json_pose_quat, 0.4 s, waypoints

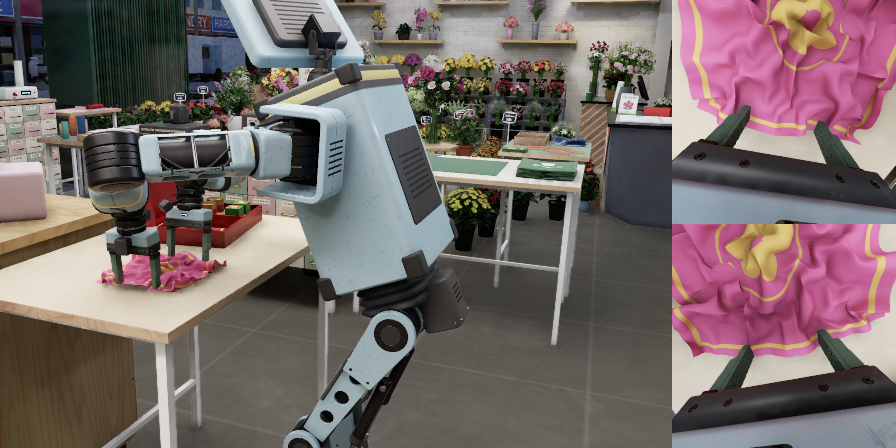R 450 39 17, -1 12 -99, 100 6 0, 90. L 437 259 17, -1 -7 -100, -100 -5 1, 90. Base. Camera -511 1417 525, 36 -90 -25, -93 -37 2
{"right": {"position": [0.450, 0.039, 0.017], "rotation": [0.044, -0.686, -0.725, -0.040], "gripper": 0.090}, "left": {"position": [0.437, 0.259, 0.017], "rotation": [0.028, 0.723, -0.690, 0.020], "gripper": 0.090}, "base": [0.000, 0.000, 0.000]}

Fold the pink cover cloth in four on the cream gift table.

{"right": {"position": [0.450, 0.040, 0.013]}, "left": {"position": [0.437, 0.259, 0.012]}}
